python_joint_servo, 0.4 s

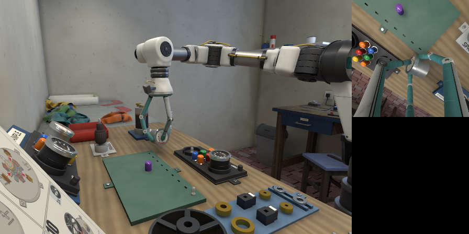R joints 109 56 -105 85 -79 87 -80, 580 -292 911, -2 6 -100, 32 -95 -6, 33, tips 0 -2 197, 29 15 199, -30 16 199. Torso joints 278. Camera 746 387 1126, -30 -93 -20, -95 30 1
arm.servo_j([1.902, 0.975, -1.826, 1.491, -1.383, 1.512, -1.399])
arm.gripper.move(0.033)
arm.move_thumb(0.000, -0.002, 0.197)
arm.move_index(0.029, 0.015, 0.199)
arm.move_middle(-0.030, 0.016, 0.199)
torso.move(0.278)

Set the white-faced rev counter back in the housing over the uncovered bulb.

arm.servo_j([1.873, 1.053, -1.814, 1.446, -1.234, 1.447, -1.286])
arm.gripper.move(0.017)
arm.move_thumb(0.000, 0.001, 0.196)
arm.move_index(0.001, 0.009, 0.191)
arm.move_middle(-0.002, 0.009, 0.191)
